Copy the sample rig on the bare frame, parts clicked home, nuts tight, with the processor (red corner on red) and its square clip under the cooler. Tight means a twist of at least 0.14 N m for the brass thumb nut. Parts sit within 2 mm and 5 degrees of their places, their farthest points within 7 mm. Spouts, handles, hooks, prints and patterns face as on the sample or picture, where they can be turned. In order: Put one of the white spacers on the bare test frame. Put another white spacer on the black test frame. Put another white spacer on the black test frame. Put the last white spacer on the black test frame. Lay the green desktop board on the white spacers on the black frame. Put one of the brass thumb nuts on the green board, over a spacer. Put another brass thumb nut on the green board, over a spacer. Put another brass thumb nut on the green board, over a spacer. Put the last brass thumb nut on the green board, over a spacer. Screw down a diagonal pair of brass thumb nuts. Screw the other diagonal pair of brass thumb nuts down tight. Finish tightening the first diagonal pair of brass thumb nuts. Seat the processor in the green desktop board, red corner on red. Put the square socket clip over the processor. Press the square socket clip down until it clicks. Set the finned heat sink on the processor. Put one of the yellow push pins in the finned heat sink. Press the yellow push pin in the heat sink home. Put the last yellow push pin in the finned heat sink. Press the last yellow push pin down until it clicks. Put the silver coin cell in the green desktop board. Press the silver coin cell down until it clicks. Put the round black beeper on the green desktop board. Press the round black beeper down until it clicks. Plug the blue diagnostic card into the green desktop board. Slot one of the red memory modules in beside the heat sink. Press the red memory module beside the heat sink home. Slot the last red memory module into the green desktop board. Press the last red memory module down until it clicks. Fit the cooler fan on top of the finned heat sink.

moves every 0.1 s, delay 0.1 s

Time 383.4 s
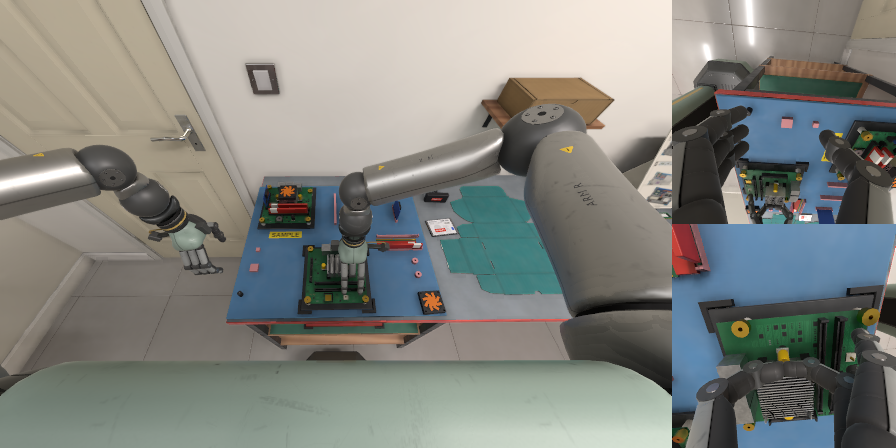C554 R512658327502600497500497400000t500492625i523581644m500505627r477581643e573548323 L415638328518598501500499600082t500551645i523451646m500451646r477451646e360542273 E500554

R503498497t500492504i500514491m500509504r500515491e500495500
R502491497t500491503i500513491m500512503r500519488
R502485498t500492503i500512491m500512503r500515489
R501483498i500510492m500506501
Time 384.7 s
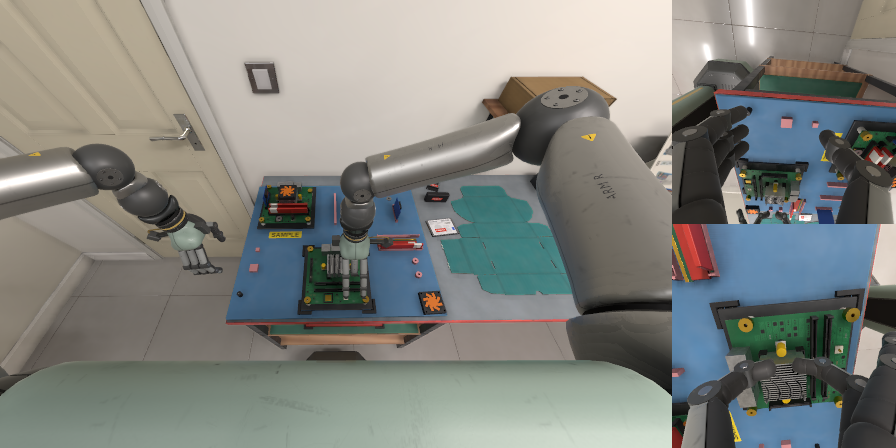C554 R512649325502600497500497400016t500482629i523602629m500516631r477602629e574542321 L415638327518598501500500600082t500551645i523451646m500451646r477451646e360542271 E500554

R501474498
R501484499
hold
hold
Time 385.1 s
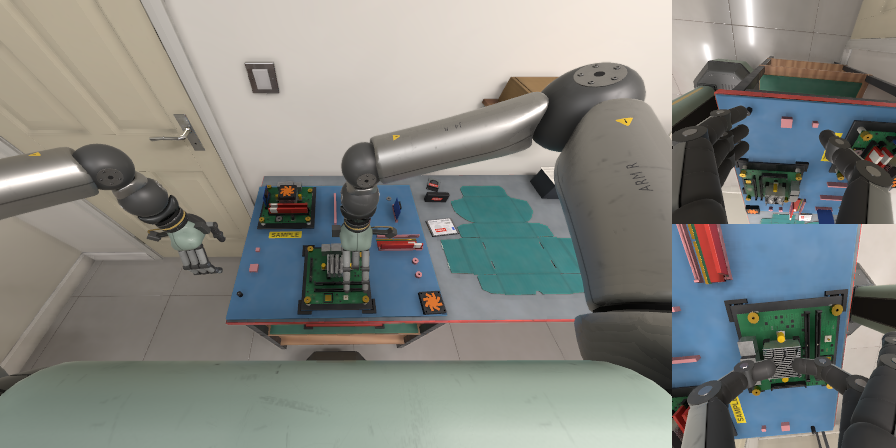C554 R512639325502600497500497400016t500482629i523603629m500516631r477602629e576536320 L415638327518598501499500600082t500551645i523451646m500451646r477451646e360542272 E500554

R501500499
B500500501
B500500508
B500500523
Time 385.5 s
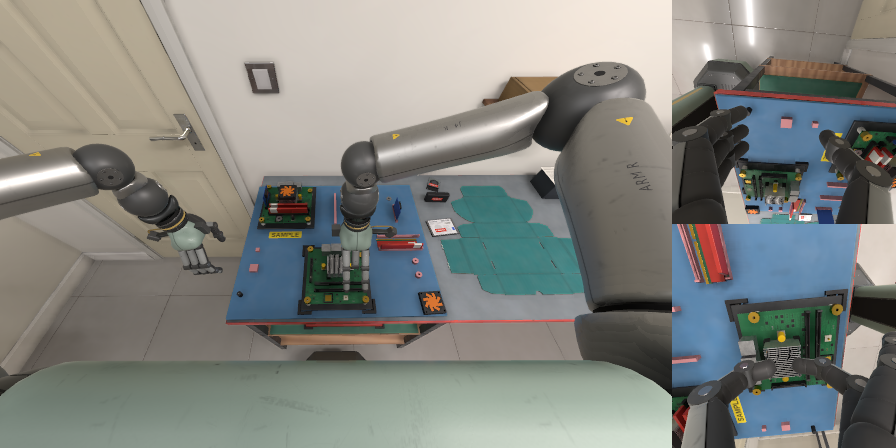C554 R512639325502600497500497400016t500482629i523603629m500516631r477602629e576535320 L415638327518598500500500600082t500551645i523451646m500451646r477451646e360542271 E500554

B500500539
B500500552
B500500561
B500500569
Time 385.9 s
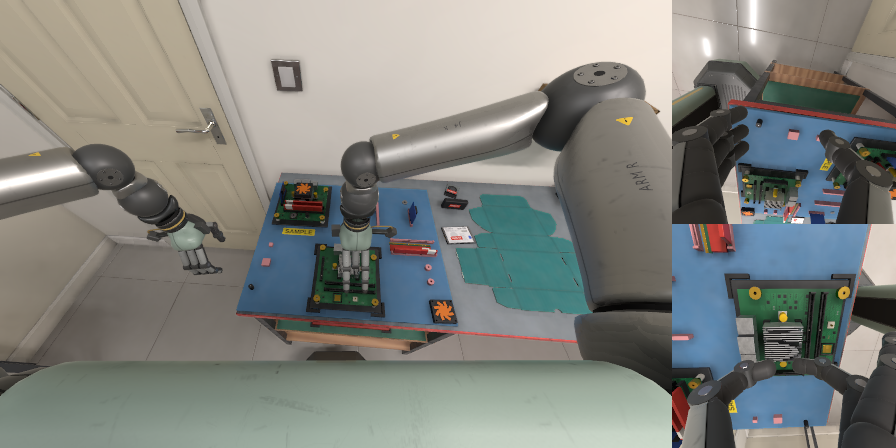C554 R512639325502600497500497400016t500482629i523603629m500516631r477602629e576535320 L415638327517598500499500600082t500551645i523451646m500451646r477451646e360542271 E500554

B500500570
B500500568
B500500559
B500500549
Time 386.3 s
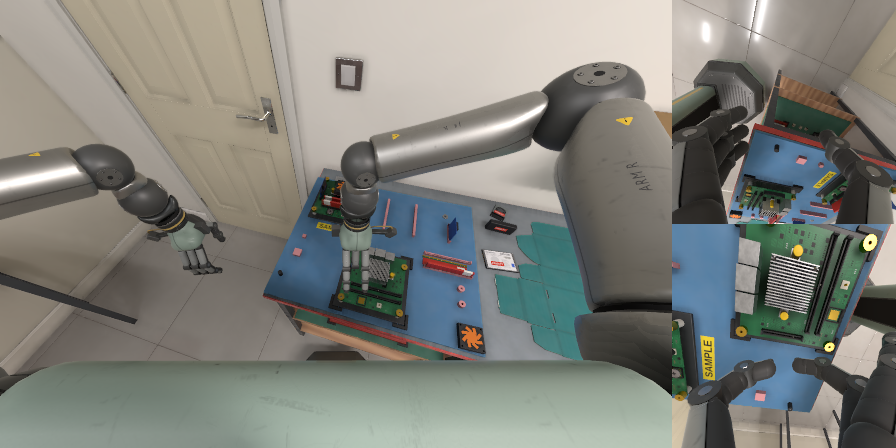C554 R512639325502600497500497400016t500482629i523603629m500516631r477602629e576536320 L415638327518598501500500600082t500551645i523451646m500451646r477451646e360542271 E500554

B500500536
B500500520
hold
hold
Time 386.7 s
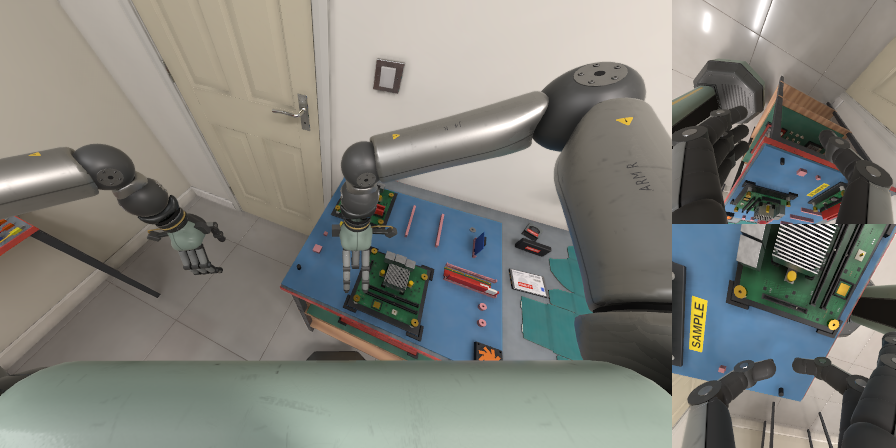C554 R512639325502600497500497400016t500482629i523603629m500516631r477602629e577536320 L415638327518598501500499600082t500551645i523451646m500451646r477451646e361542272 E500554

hold
hold
hold
R506500501500502500500t500498500m500502500
